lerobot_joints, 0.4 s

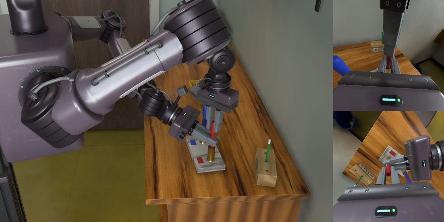R joints 125 17 -124 98 -64 30 -43, 490 -75 140, 0 0 -100, -51 86 0, 13. L joints 76 38 -112 119 13 -38 76, 492 -76 91, 67 -65 -37, -70 -72 0, 11. Torso joints 654. Base. Camera 56 -864 740, 30 80 -53, 94 -34 1
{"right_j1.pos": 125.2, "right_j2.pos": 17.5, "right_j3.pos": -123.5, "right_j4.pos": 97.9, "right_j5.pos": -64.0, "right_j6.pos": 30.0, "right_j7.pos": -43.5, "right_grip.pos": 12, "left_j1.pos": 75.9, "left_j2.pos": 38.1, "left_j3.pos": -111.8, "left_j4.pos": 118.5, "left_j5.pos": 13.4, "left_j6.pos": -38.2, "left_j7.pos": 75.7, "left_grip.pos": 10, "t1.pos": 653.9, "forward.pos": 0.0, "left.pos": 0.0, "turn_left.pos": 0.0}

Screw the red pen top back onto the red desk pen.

{"right_j1.pos": 120.0, "right_j2.pos": 20.1, "right_j3.pos": -116.6, "right_j4.pos": 96.5, "right_j5.pos": -71.2, "right_j6.pos": 26.1, "right_j7.pos": 3.2, "right_grip.pos": 0, "left_j1.pos": 75.9, "left_j2.pos": 38.0, "left_j3.pos": -111.7, "left_j4.pos": 118.5, "left_j5.pos": 13.3, "left_j6.pos": -38.2, "left_j7.pos": 75.9, "left_grip.pos": 0, "t1.pos": 653.8, "forward.pos": 0.0, "left.pos": 0.0, "turn_left.pos": 0.0}
